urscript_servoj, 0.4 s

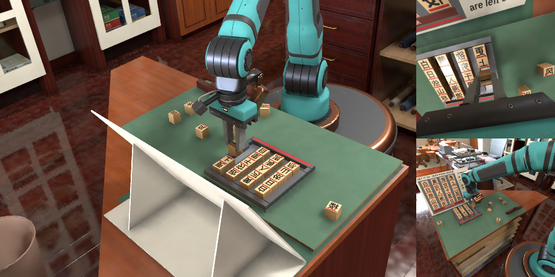R joints -34 8 109 0 62 -159, 590 360 787, 1 0 -100, 23 -97 0, 25. Camera 1037 1113 1430, -36 -73 -58, -86 51 -9
servoj([-0.5990, 0.1393, 1.9034, -0.0039, 1.0907, -2.7751])
rq_move(197)

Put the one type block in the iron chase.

servoj([-0.5975, 0.1629, 1.9301, -0.0038, 1.0402, -2.7765])
rq_move(255)
